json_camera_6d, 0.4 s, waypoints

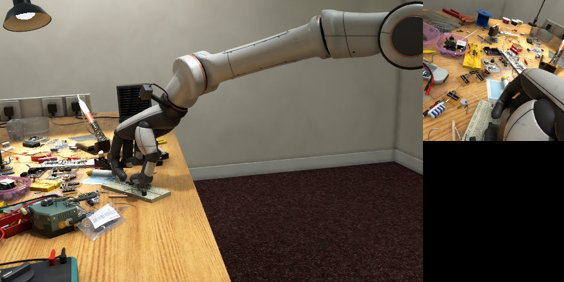R -186 95 984, -16 99 5, -75 -15 65, 9, tips 25 44 154, 26 86 157, 9 63 92, -14 60 82, -31 59 74. Camera 1064, -5 -97 -24
{"arm": {"position": [-0.186, 0.095, 0.984], "rotation": [-0.646, -0.067, -0.760, -0.747, -0.151, 0.648], "gripper": 0.009, "thumb": [0.025, 0.044, 0.154], "index": [0.026, 0.086, 0.157], "middle": [0.009, 0.063, 0.092], "ring": [-0.014, 0.060, 0.082], "little": [-0.031, 0.059, 0.074]}}

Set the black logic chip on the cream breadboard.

{"arm": {"position": [-0.188, 0.078, 0.981], "rotation": [-0.587, -0.024, -0.809, -0.794, -0.182, 0.581], "gripper": 0.009, "thumb": [0.025, 0.045, 0.155], "index": [0.025, 0.087, 0.157], "middle": [0.009, 0.062, 0.096], "ring": [-0.014, 0.058, 0.084], "little": [-0.030, 0.057, 0.077]}}
